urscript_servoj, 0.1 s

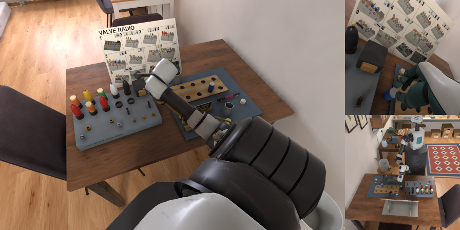R joints 9 33 99 6 -80 47, 467 -471 111, 0 -1 -100, 73 -68 0, 7, tips 15 36 125, 24 58 126, 6 59 126, -10 40 66, -21 39 60. Torso joints 356. Base. Head -49 53. Camera 54 -61 698, 38 -45 -81, -75 -66 2
servoj([0.1605, 0.5713, 1.7324, 0.1044, -1.3931, 0.8176])
rq_move(236)
set_thumb([0.015, 0.036, 0.125])
set_index([0.024, 0.058, 0.126])
set_middle([0.006, 0.059, 0.126])
set_ring([-0.010, 0.040, 0.066])
set_little([-0.021, 0.039, 0.060])
set_torso([0.356])
set_base([0.000, 0.000, 0.0000])
set_head([-0.8519, 0.9175])

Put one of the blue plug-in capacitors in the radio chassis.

servoj([0.1568, 0.5664, 1.7154, 0.0997, -1.3728, 0.8167])
rq_move(143)
set_thumb([0.015, 0.018, 0.124])
set_index([0.024, 0.075, 0.126])
set_middle([0.006, 0.075, 0.125])
set_little([-0.021, 0.039, 0.059])
set_base([0.000, 0.000, 0.0001])
set_head([-0.8525, 0.9164])
